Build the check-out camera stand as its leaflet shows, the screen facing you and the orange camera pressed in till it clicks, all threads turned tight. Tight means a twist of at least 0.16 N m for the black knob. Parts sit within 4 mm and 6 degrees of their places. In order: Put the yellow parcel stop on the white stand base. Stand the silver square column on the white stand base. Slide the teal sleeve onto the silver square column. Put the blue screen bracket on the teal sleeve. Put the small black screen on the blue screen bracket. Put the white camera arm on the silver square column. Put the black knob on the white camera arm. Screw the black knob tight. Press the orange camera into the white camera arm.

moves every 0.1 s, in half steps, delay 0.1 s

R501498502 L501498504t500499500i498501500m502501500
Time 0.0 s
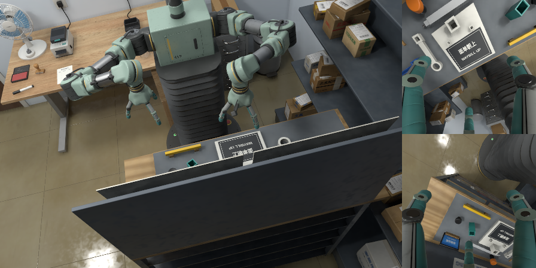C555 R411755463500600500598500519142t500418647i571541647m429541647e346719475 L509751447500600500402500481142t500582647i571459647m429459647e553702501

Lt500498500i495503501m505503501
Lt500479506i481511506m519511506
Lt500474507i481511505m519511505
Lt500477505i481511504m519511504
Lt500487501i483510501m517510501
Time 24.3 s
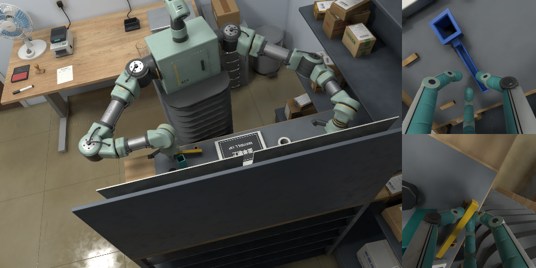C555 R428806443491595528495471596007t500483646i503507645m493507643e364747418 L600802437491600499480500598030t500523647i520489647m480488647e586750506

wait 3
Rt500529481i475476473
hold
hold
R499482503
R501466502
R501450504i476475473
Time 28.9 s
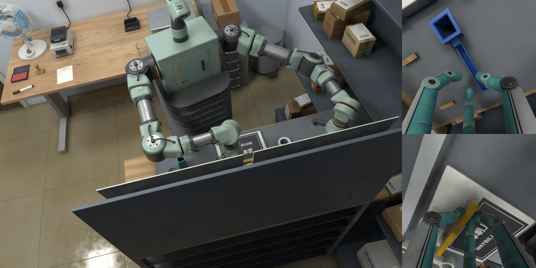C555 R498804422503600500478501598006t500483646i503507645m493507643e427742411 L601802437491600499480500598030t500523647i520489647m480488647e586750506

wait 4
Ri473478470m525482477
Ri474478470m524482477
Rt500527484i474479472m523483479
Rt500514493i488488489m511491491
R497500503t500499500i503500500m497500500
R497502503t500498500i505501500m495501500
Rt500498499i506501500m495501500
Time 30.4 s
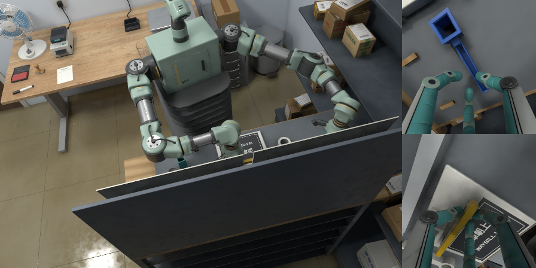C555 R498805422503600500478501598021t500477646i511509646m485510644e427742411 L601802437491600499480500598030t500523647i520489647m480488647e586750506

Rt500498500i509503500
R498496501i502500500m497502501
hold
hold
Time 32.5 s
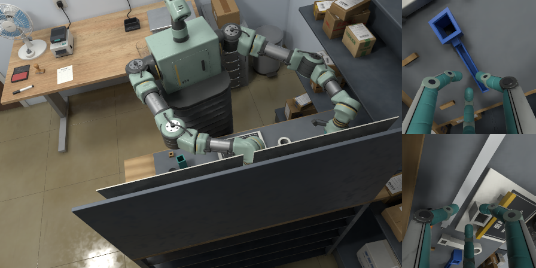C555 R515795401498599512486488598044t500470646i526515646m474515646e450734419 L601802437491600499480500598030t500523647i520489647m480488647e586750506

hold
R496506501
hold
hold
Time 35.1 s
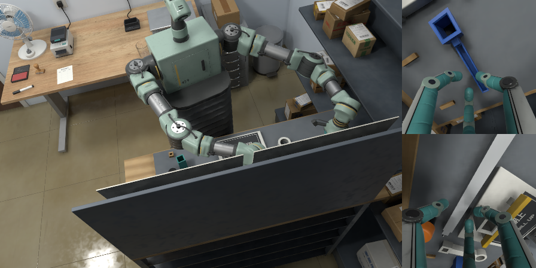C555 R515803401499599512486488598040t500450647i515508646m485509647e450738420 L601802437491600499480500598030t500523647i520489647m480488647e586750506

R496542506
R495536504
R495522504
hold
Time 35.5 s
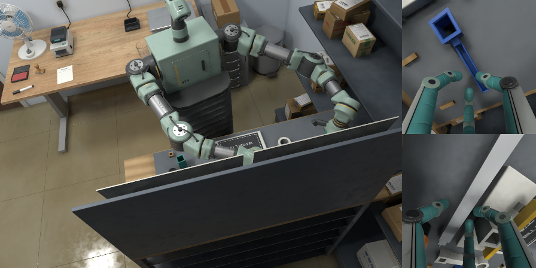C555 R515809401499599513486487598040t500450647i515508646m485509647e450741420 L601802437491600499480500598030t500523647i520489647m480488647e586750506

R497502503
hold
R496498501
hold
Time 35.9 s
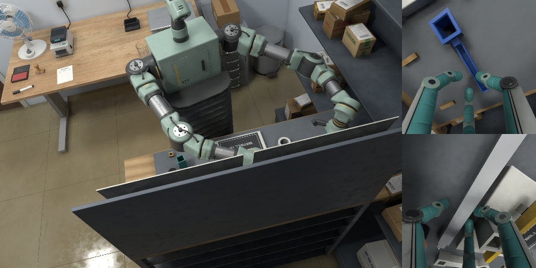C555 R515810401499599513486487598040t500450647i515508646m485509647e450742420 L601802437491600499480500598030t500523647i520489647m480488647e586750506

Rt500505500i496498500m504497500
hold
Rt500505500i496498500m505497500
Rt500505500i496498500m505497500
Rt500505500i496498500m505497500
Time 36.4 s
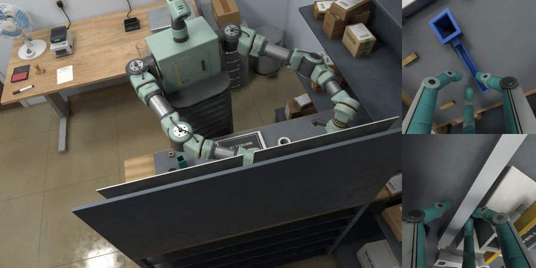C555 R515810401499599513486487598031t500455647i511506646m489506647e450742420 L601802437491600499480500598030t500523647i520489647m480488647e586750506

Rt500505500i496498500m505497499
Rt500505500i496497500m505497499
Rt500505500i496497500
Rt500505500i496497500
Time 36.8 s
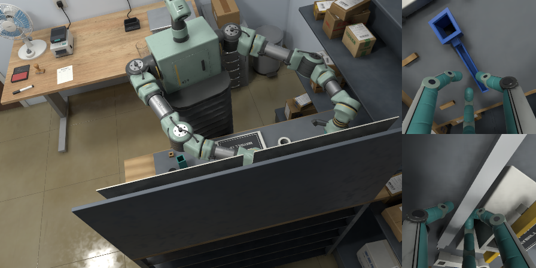C555 R515810401499599513486487598022t500461647i508505647m493504647e450742420 L601802437491600499480500598030t500523647i520489647m480488647e586750506

Rt500505500i496498499m503498499
Rt500505500
Rt500506498i490495494m509495494
Rt500517494i477487483m523487483
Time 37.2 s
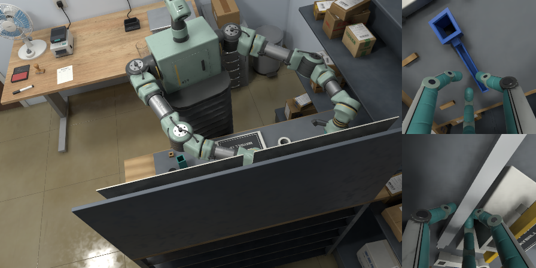C555 R515810401499599513486487598017t500465647i507504648m493504648e450742420 L601802437491600499480500598030t500523647i520489647m480488647e586750506

Rt500527488i467481469m533481469
Rt500530487i465480466m535480466
Rt500530486
hold
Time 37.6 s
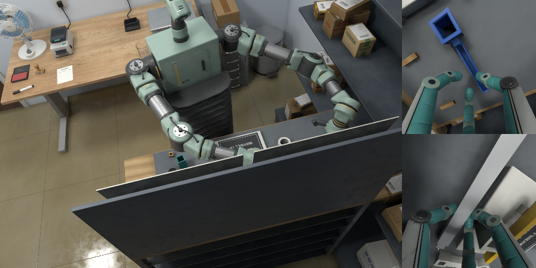C555 R515810401499599513486487598013t500467646i505502646m495502646e450742420 L601802437491600499480500598030t500523647i520489647m480488647e586750506

hold
Rt500529487
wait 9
R495476504499500498500
R493454505502500493500
R487424507505498483500
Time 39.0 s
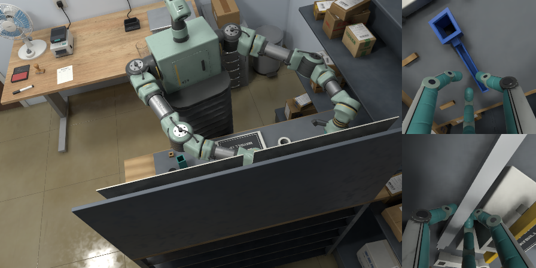C555 R515809401499599513486487598013t500467646i505502647m495502646e449741419 L601802437491600499480500598030t500523647i520489647m480488647e586750506

R482404510508498470500
R477386519513496451500e387496450
R471376527516496437500e360516451
R469382532519496426500
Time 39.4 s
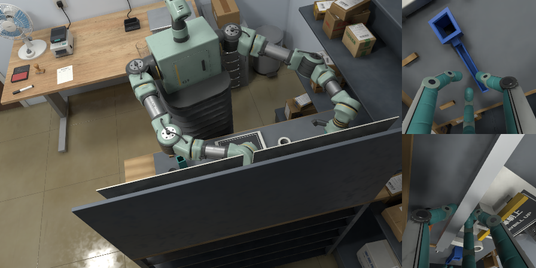C555 R514796402512598516483486598013t500467646i505502647m495502646e439738414 L601802437491600499480500598030t500523647i520489647m480488647e586750506

R469390534517498422500
R473400533518498419500
R476402529516498418500
R477402525515500416500
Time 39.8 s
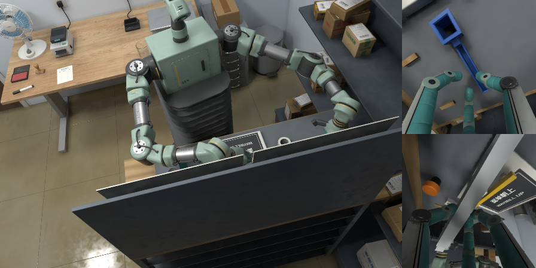C555 R511778408550583526475485596013t500467646i505502647m495502646e415746409 L600802437491600499480500598030t500523647i520489647m480488647e586750506

R476400523513502417500
R479406524513502417500
R485418524511504418500
R495440527510504418500
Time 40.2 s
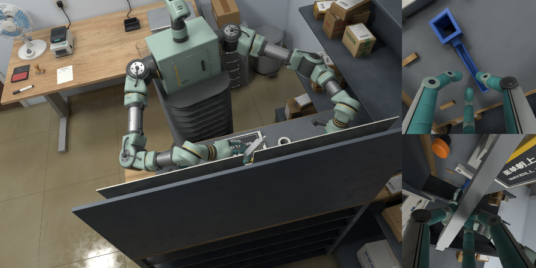C555 R509762412581549531470491595013t500467646i505502646m495502646e400762412 L601802437491600499480500598030t500523647i520489647m480488647e586750506

R504462524509506423500
R507492521509506440500
R507512514506506458500
R503518508
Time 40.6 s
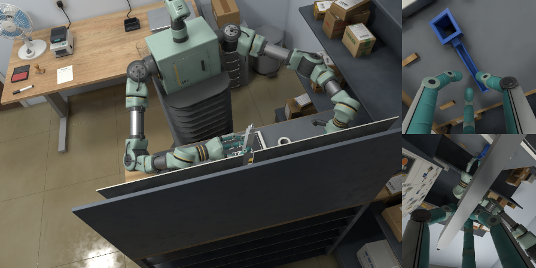C555 R509753416595510530470499595013t500467646i505502646m495502646e397782422 L601802437491600499480500598030t500523647i520489647m480488647e586750506

hold
hold
hold
hold
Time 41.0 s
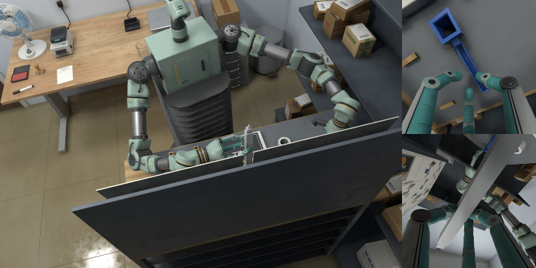C555 R510756416596500528472500596013t500467646i505502646m495502646e398789427 L601802437491600499480500598030t500523647i520489647m480488647e586750506

hold
R499496503
hold
R499496503
R499496503499500498500
hold
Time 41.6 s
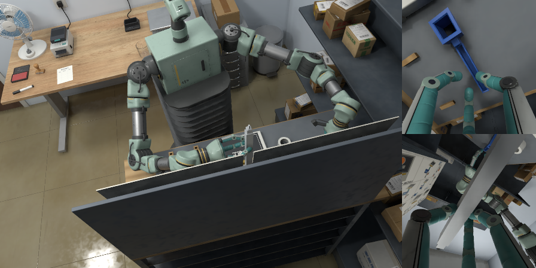C555 R510756416596500529471500596013t500467646i505502646m495502646e398789427 L601802437491600499480500598030t500523647i520489647m480488647e586750506

hold
hold
hold
R498502501
R499506503500498500500
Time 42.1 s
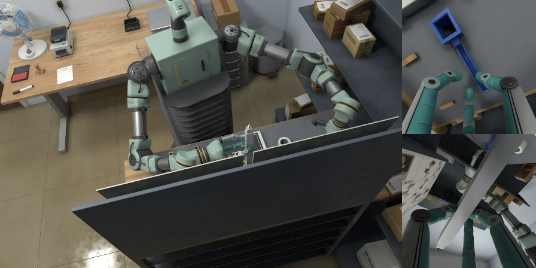C555 R511756416596500529471500596013t500467646i505502646m495502646e398789427 L601802437491600499480500598030t500523647i520489647m480488647e586750506

R499510503
R499510503
R498510501
R496510501
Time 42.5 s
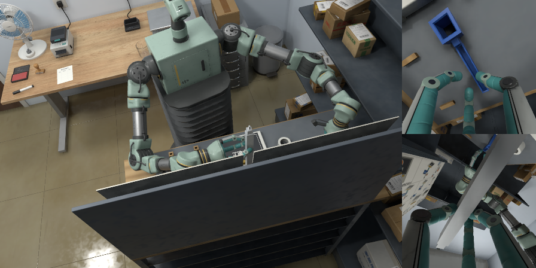C555 R511757416596500529471500596013t500467646i505502646m495502646e398790427 L601802437491600499480500598030t500523647i520489647m480488647e586750506

R496510501
R496510501
R496510501
R496510501
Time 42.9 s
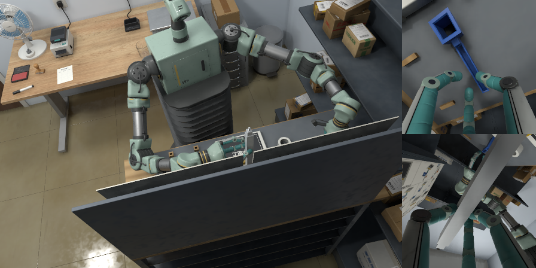C555 R511760416596500529471500596013t500467646i505502646m495502646e398791428 L601802437491600499480500598030t500523647i520489647m480488647e586750506

R499510503
R499510503
R499510503
R496512501
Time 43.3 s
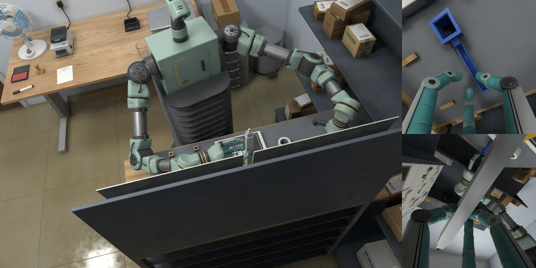C555 R511762416596500529471500596013t500467646i505502646m495502646e398792429 L601802437491600499480500598030t500523647i520489647m480488647e586750506

R496512501
R496512501
R496510501
R497510503
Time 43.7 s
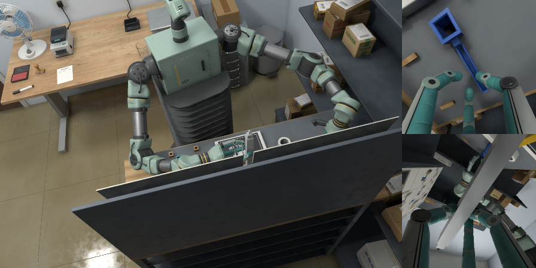C555 R511764416596500529471500596013t500467646i505502646m495502646e398793430 L601802437491600499480500598030t500523647i520489647m480488647e586750506

R497510503
R497510503
R498510501
R498510501
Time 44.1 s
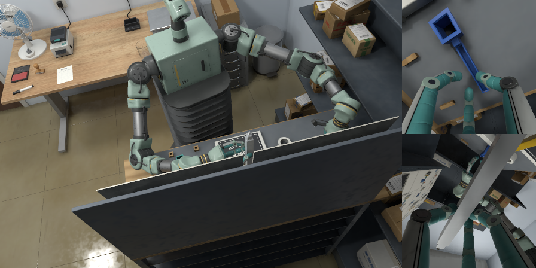C555 R511766416596500529471500596013t500467646i505502646m495502646e397794431 L601802437491600499480500598030t500523647i520489647m480488647e586750506

R498508501
R496508501
R496508501
R496508501
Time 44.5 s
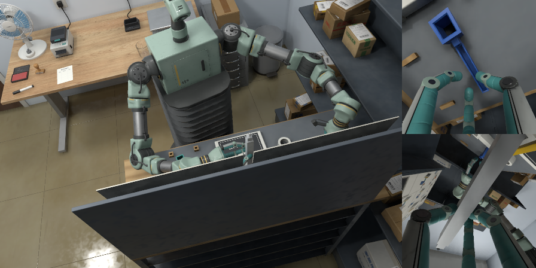C555 R511768416596500529471500596013t500467646i505502646m495502646e398794432 L601802437491600499480500598030t500523647i520489647m480488647e586750506

hold
hold
hold
Rt500509497i479489483m521489483
Rt500473501i507505500m493505500
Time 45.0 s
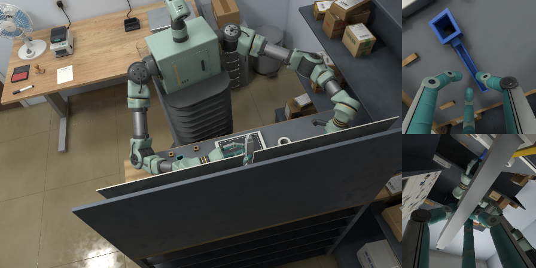C555 R511769416596500529471501596013t500467646i504502646m495502646e397795432 L601802437491600499480500598030t500523647i520489647m480488647e586750506

hold
Rt500473499i507506500m493506500
Rt500478497i508505500m492506500
Rt500487499i509505500m491506500
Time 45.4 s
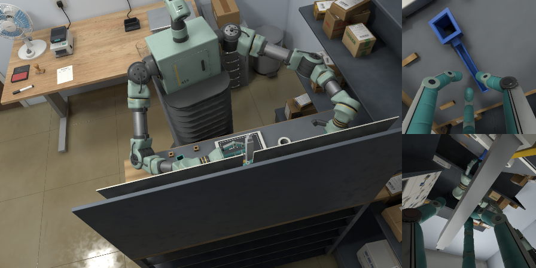C555 R511770416596500529471500596039t500441647i510506646m489506646e397795432 L601802437491600499480500598030t500523647i520489647m480488647e586750506

Rt500494501i510505501m491505501
Rt500500501i507504501
Rt500502501
hold
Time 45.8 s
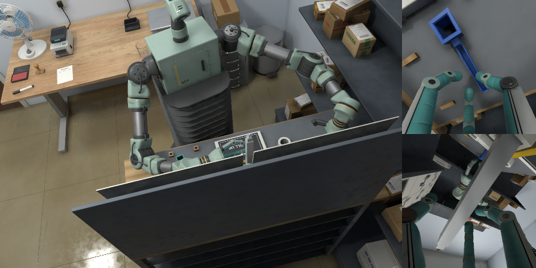C555 R511770416596500529471500596062t500429646i520511646m480511646e397795432 L601802437491600499480500598030t500523647i520489647m480488647e586750506

hold
R476492498e492500503
R454488495499500503500
R418490501496498512500
R391500510493498522500
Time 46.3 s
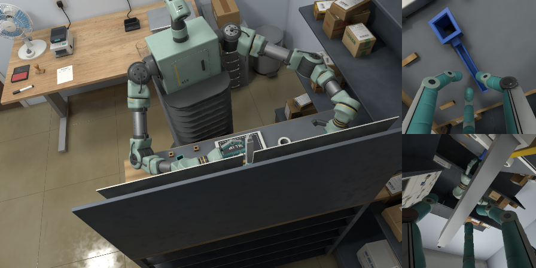C555 R507769416596501529471500596063t500430647i521512647m479512647e393794432 L601802437491600499480500598030t500523647i520489647m480488647e586750506

R369512525488496532500
R358524537485496541500
R355530544482494546500
R354532549483494548500
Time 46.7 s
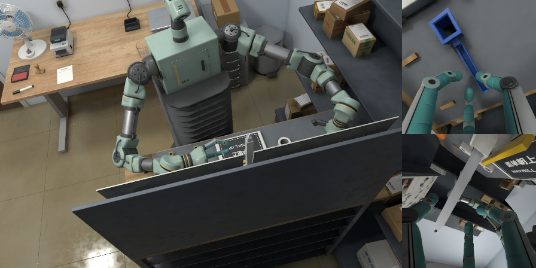C555 R487772419593519530469501595063t500430647i521512647m479512647e371785432 L600802437491600499480500598030t500523647i520489647m480488647e586750506

R357534550484492550500
R357536552484492550500
R357538552484492550500
R360542549484494550500
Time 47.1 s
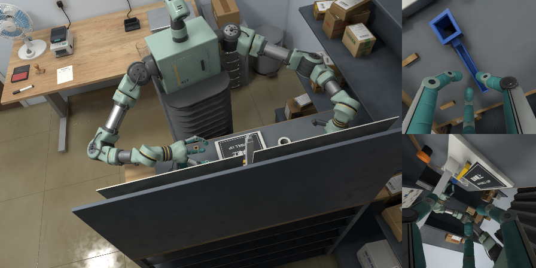C555 R466778426585544530466501594063t500430647i521512647m479512647e355774434 L600802437491600499480500598030t500523647i520489647m480488647e586750506

R372548540484494546500
R390552530487494541500
R419550518490494531500
R445544506493496523500
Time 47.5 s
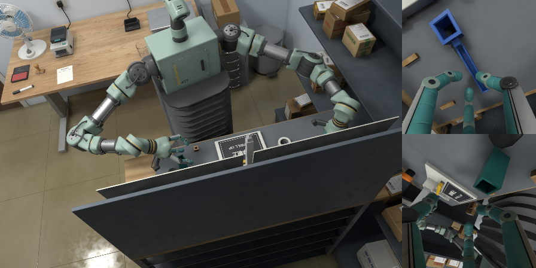C555 R445786432570566527463501593063t500430647i521512647m479512647e339760441 L600802437491600499480500598030t500523647i520489647m480488647e586750506

R469528502
R485514501498498507500
hold
hold
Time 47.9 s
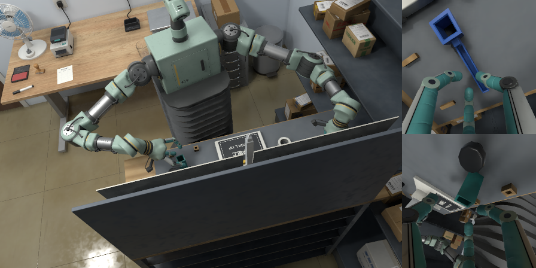C555 R437792433562574526461499592063t500430647i521512647m479512647e335756443 L600802437491600499480500598030t500523647i520489647m480488647e586750506

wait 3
R501498502
hold
R501498502
R501498502
hold
hold
R499512503498500501500
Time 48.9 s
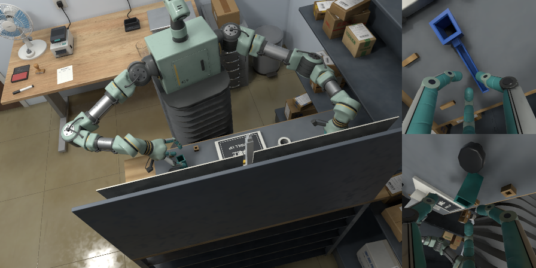C555 R438792433562574527461499592063t500430647i521512647m479512647e336757443 L600802437491600499480500598030t500523647i520489647m480488647e586750506

R499526503498502501500
R499540503
R499544503
R499542503
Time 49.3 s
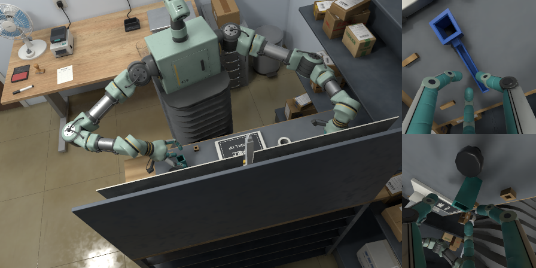C555 R438796433562574526462500592063t500430647i521512647m479512647e336758444 L600802437491600499480500598030t500523647i520489647m480488647e586750506

R499536503
R498524501
hold
hold
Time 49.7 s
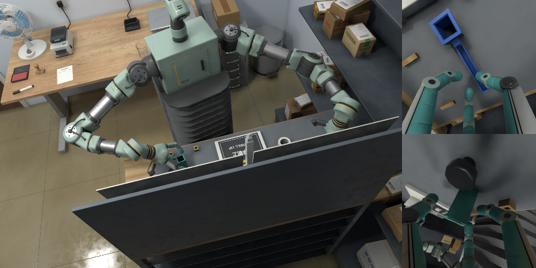C555 R437803433562574526462500592063t500430647i521512647m479512647e336760445 L600802437491600499480500598030t500523647i520489647m480488647e586750506

hold
hold
Rt500514500i496498500m505498500
hold
R501498502t500512500i496497500m505498500
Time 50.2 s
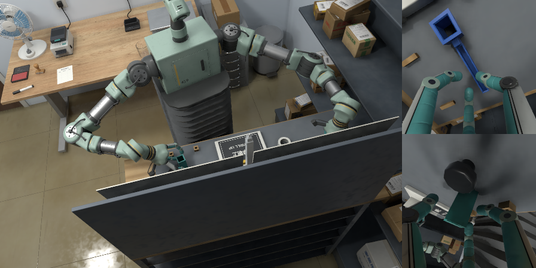C555 R437803433562574525462500592056t500438647i520512647m481511647e336760445 L600802437491600499480500598030t500523647i520489647m480488647e586750506

Rt500507500i496497500m505497500
Rt500505500i496497500m504497500
Rt500505500i495498500m505497500
Rt500505500i495498500m505497500
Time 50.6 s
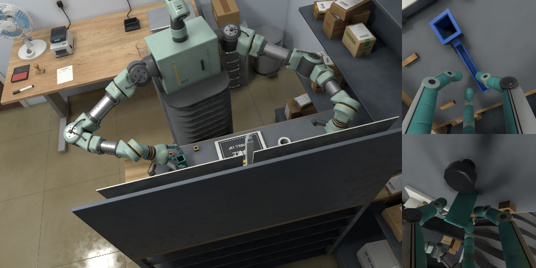C555 R438803433562574525462500592041t500448647i515508647m486508647e336760445 L600802437491600499480500598030t500523647i520489647m480488647e586750506

Rt500505500i495498500m505497500
Rt500505500i495497500m505497500
Rt500505500i495497500m505497500
Rt500505500i495497500m505497500
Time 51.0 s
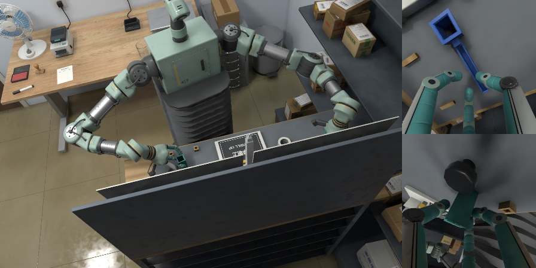C555 R438803433562574525462500592030t500453647i510506647m491505647e336760445 L600802437491600499480500598030t500523647i520489647m480488647e586750506

Rt500505500i495497500
Rt500506499i493495496m508495495
Rt500518495i480488484m521488483
R499498503t500529490i470482470m532482469
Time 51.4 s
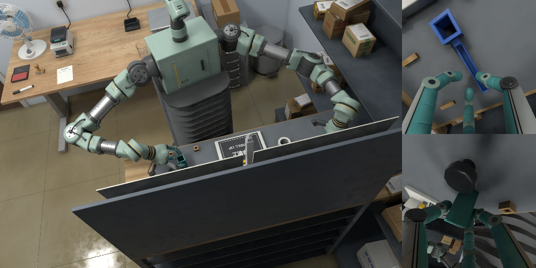C555 R438803433562574525462500592023t500456647i507504648m493504648e336760445 L600802437491600499480500598030t500523647i520489647m480488647e586750506

Rt500532489i468482468m533481467
Rt500532489i467482469m533481468
hold
hold
R504476501
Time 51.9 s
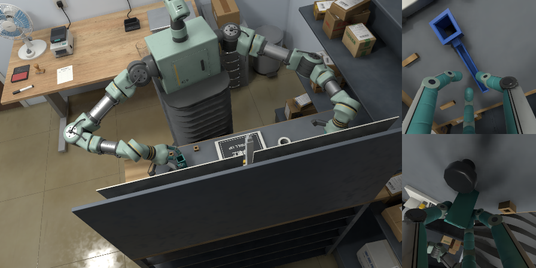C555 R438803433562574525462500592019t500458646i505503646m496503646e336760445 L600802437491600499480500598030t500523647i520489647m480488647e586750506

R512454498
R530426494498502501500
R547410490498506501500
R571392484500508500500
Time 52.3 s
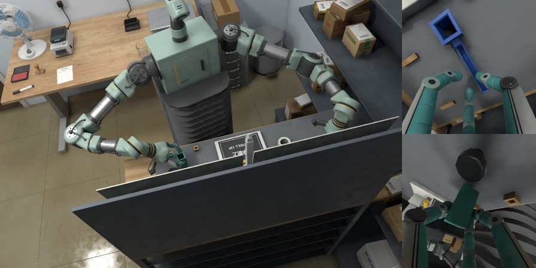C555 R441794432562575524463500593019t500458646i505503646m496503646e339760441 L600802437491600499480500598030t500523647i520489647m480488647e586750506

R586378480500510500500
R598368476499510498500
R601364475499510498500
R604364476499510498500
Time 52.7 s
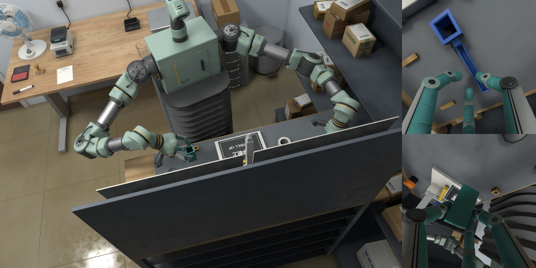C555 R456774428563575521468501595019t500458646i505503646m496503646e356759426 L600802437491600499480500598030t500523647i520489647m480488647e586750506

R604364476500510500500
R607364478500510500500
R606364476499510498500
R603364474499512498500
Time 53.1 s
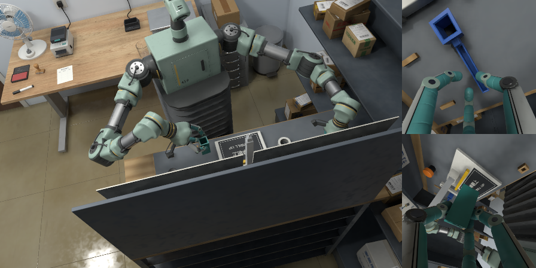C555 R471755424564575518473500596019t500458646i505503646m496503646e372752415 L600802437491600499480500598030t500523647i520489647m480488647e586750506

R601362473497512499500
R603364474497512499500
R608370477499510498500
R620394486499510498500
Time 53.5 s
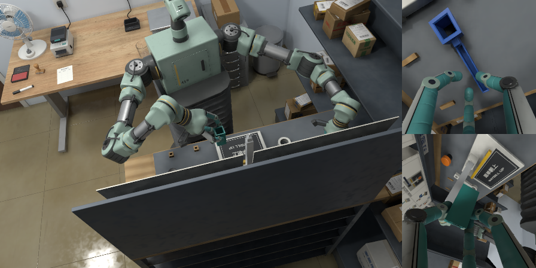C555 R488734419565575514479501598019t500458646i505503646m496503646e393736408 L601802437491600499480500598030t500523647i520489647m480488647e586750506

R627420494499510498500
R613464501
R586502504e581500508
R550530504499504498500
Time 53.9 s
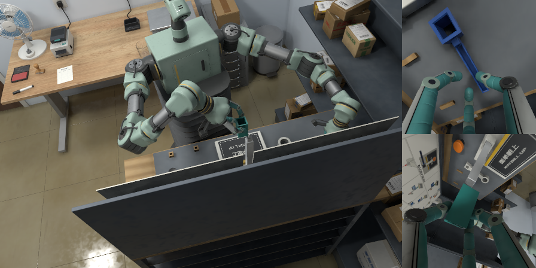C555 R510723418566575511483501599019t500458646i505503646m496503646e415722409 L601803437491600499480500598030t500523647i520489647m480488647e586750506

R520542504
R503530501
hold
R496504501
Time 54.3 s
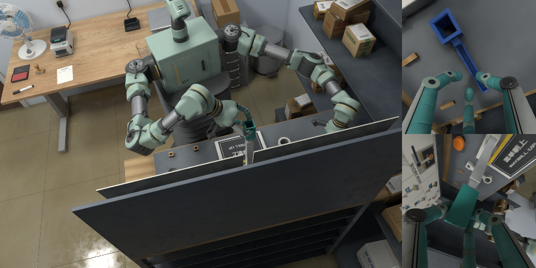C555 R513728418566574510484501599019t500458646i505503646m496503646e418726408 L600802437491600499480500598030t500523647i520489647m480488647e586750506

hold
hold
hold
hold
